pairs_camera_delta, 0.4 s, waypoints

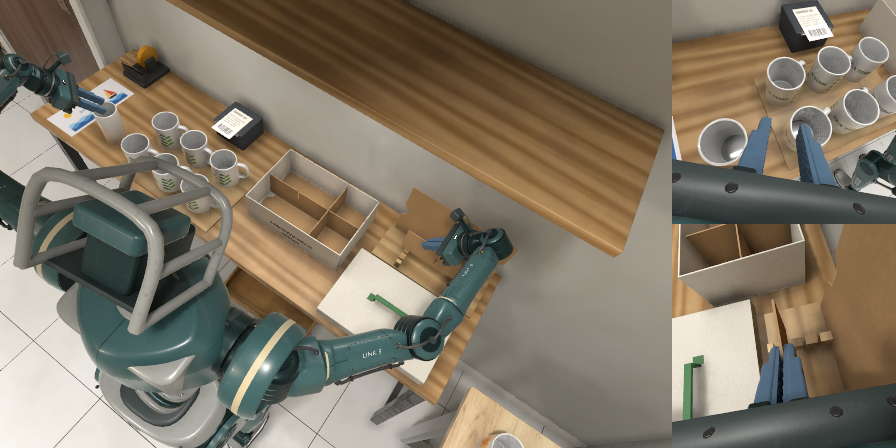R 250 55 1166, -60 4 80, 57 -68 46, 2. L -662 -334 1199, 54 17 82, 39 82 -42, 28. Base. Camera 1149, 11 -50 -86

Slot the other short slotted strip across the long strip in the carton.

R: position x=-21 y=-53 z=-62 rotation rx=-0.4 ry=+2.2 rz=+3.9 grip=-2 | L: position x=+0 y=+0 z=+0
